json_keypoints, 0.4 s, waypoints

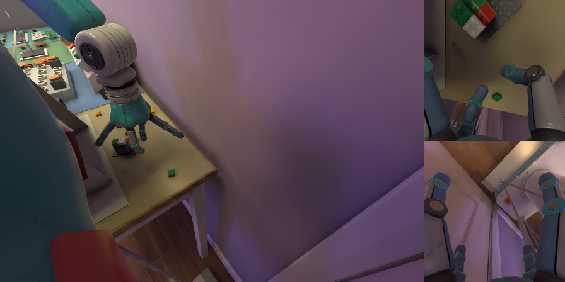R 122 -222 671, -1 0 -100, 0 100 0, 126, tips 0 -73 123, 72 0 123, 0 72 123, -72 0 123. L 220 408 866, -3 -3 -100, 58 82 -4, 28, tips 0 20 123, 96 0 109, 0 -21 124, -96 0 109. Base. Head 47 45. Camera 131 60 1187, 48 52 -71, 73 -68 0
{"right": {"points": [123.2, -221.4, 790.8, 122.0, -294.6, 670.9, 121.9, -148.5, 670.7], "thumb": [0.0, -72.6, 123.2], "index": [72.4, 0.0, 123.3], "middle": [0.0, 72.4, 123.3], "ring": [-72.4, 0.0, 123.3]}, "left": {"points": [222.9, 411.3, 985.9, 233.6, 427.1, 865.1, 206.1, 388.0, 867.0], "thumb": [0.0, 20.1, 123.3], "index": [96.0, 0.0, 108.5], "middle": [0.0, -21.1, 123.8], "ring": [-96.2, 0.0, 108.6]}, "base": [0.0, 0.0, 0.000], "head": [0.820, 0.785]}

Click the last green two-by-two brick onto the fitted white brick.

{"right": {"points": [122.9, -221.5, 790.5, 121.7, -294.6, 670.6, 121.5, -148.5, 670.5], "ring": [-72.3, 0.0, 123.3]}, "left": {"points": [236.8, 322.4, 955.4, 250.1, 342.8, 835.4, 224.2, 302.5, 835.3], "thumb": [0.0, 19.4, 123.4], "index": [95.7, 0.0, 108.9], "middle": [0.0, -20.8, 123.3], "ring": [-95.4, 0.0, 108.4]}, "base": [0.1, 0.0, 0.000], "head": [0.818, 0.784]}
